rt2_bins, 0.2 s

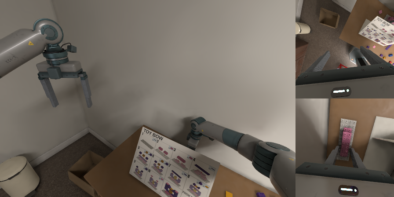R 727 -272 809, 0 0 -100, -83 56 0, 48. L 598 313 1279, 0 0 -100, 0 -100 0, 128. Base. Camera 148 2 1568, 86 1 -50, 2 -100 0

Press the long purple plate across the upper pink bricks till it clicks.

0 121 116 142 129 127 118 159 128 128 128 128 128 128 0 128 128 128
